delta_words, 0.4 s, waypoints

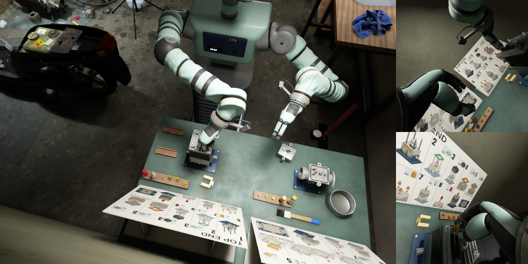R 27 764 341, 0 100 1, -82 0 -57, 5, tips 11 30 105, 20 48 105, 5 46 105. L 264 727 373, -22 90 -37, 46 43 78, 37, tips 12 -14 105, 17 -64 105, 4 -64 106. Base. Camera 969, -1 89 46, 100 1 0

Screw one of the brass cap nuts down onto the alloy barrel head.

R left 1 up 1 near 1 ccw 9 open 6t500497500i500504500m500504501 L left 1 near 1 tipaway 0 close 1t500500500i500500500m500500500 B500500500
